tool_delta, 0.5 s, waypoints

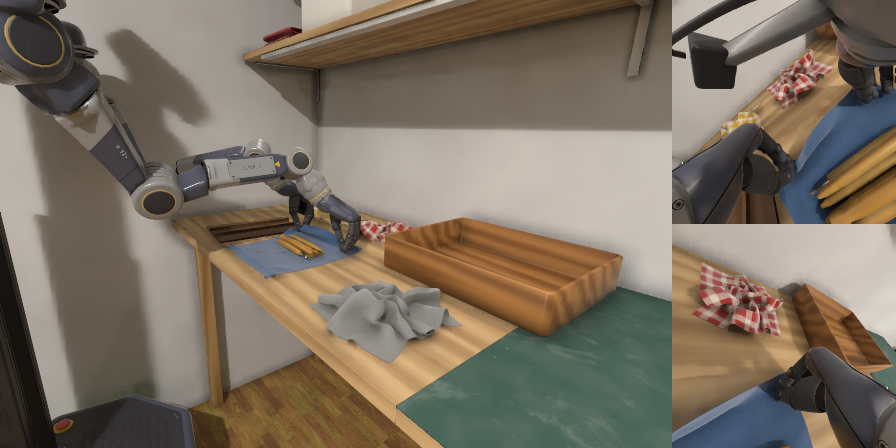R 23 295 862, 1 100 1, 100 -1 -1, 0, tips 14 43 125, 20 51 126, 4 47 126, -13 47 121, -27 49 110. L -94 281 988, 2 100 0, -86 2 -51, 0, tips 14 -38 125, 23 -48 125, 7 -49 126, -10 -43 56, -22 -42 51. Base. Camera 1070, 0 27 96, 100 -1 0

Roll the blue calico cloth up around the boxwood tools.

R499507495501500500501t501496498i501507500m499514501r500515502l498516501 L500500500500500500500t503479492i497509496m498509495r499500500l501501501
